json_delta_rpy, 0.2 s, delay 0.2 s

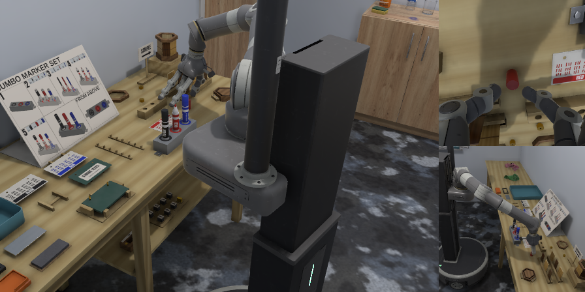R 679 -400 868, 17 4 -98, -1 100 4, 33, tips 0 -29 176, 30 125 157, 0 27 178, -30 125 157. Camera -494 801 1717, 53 -64 -55, -75 -66 4

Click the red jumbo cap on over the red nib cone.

{"arm": {"position": {"x": 0.4, "y": 0.0, "z": -11.3}, "rotation": {"roll": -0.2, "pitch": -0.1, "yaw": 0.0}, "grip": 0.14, "thumb": {"thumb_x": 0.0, "thumb_y": 3.1, "thumb_z": 0.0}, "middle": {"middle_x": 0.0, "middle_y": -2.6, "middle_z": 0.0}}}
